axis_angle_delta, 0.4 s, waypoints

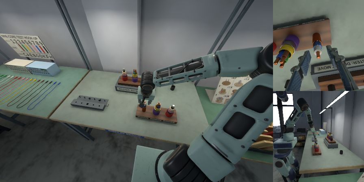R 385 157 1009, 27 2 -96, -8 100 0, 49. Base. Head 10 48. Camera -2 149 1553, 66 12 -74, 17 -98 0

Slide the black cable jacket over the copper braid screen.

position: 3.4 -2.7 5.4; rotation: -0.21 0.98 -0.01 1.3; gripper: 6.5
base: 0.0 0.0 0.0
head: 0.2 -0.1
